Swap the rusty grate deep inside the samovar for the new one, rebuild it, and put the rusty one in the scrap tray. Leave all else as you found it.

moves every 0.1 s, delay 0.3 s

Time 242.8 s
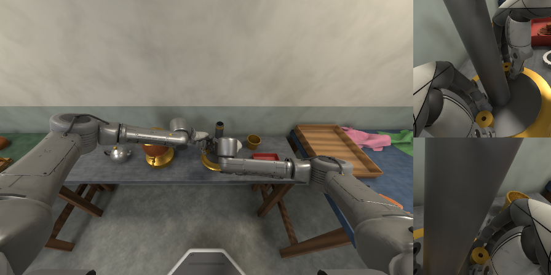C546 R532658376482596519572500569021t516534634i526570636m506572636r489564632e600604308 L504657377519596480427500432020t516466634i525429637m506430636r489436631e407573328 E500546

R501499502499447501500i499503500e536459497 L502500497500447500500i500498500m501499500
R501499502499440501500i500500501 L502499497501441500500i500501500
R501499501499439502500i500498501e514440516 L503499497501440500500m500502500
R500498501500450502500 L503500497501450501500
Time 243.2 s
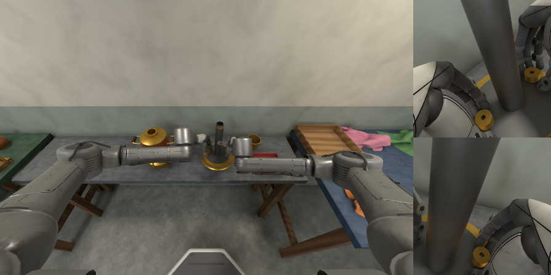C546 R532658376476597504516500599031t515528634i525576635m506574635r489574632e617590306 L505658377527596494483499401031t515472634i525424635m506424635r489426631e407600316 E500546

R500497502500465502500m501502502 L501500498501464501500e543517498
R498498501500474501500i500499500 L500499499500474501500
R496499500499477501500m501502502 L500498499500476501500
R497500500499478500500 L501499498500477501500
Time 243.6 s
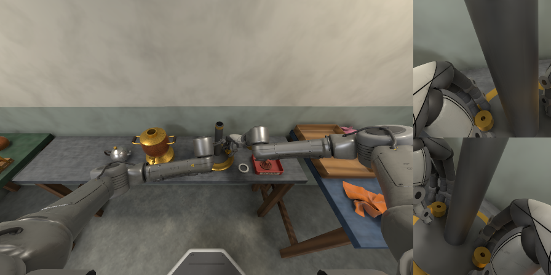C546 R532658376478597486449500586030t515527634i525574636m506573634r489574632e618568313 L505658377524596513550499413030t515472634i525426635m506426635r489426631e424614311 E500546

R500498502500484499500r500502500 L501500498500483501500
R501498501500492499500m500502501r500504501 L500500499500491500500
R500499499m499500500
hold
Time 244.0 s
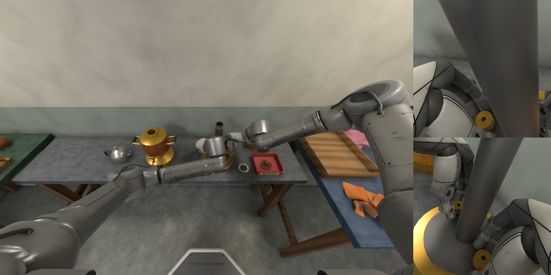C546 R532658377482596481426500567031t515527634i525574636m507574636r488573631e601546326 L505658377519596519574499432030t515472634i525426635m506426635r489426631e436617310 E500546

Rm500499499
hold
Rt500502500i500497500m500497500r500498500 Lt500499500i500502500m500501500r500501500
R499499498t501505500i500494500m500495500r500495500 L499498500500501501500t501496500i500505500m500504500r500504500
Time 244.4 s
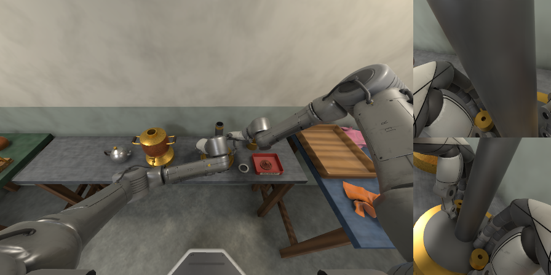C546 R532658377483596480425500566031t515527634i525574636m506574636r488575631e598544328 L505658377518596520575499434030t515472634i525426635m506426635r489426631e437618310 E500546

R499499497500501500500m500495500 Lm500504500
Rt501504500i500494500m500494500r500495500 Lt501496500i500505500m500504500r500504500
Rt501504500i500494500m500495500r500495500 L499499499501500500500t500497500i500505500m500504500r500504500
Ri500499499m500500499r500495500 Lt500497500i500501500m500504500r500504500
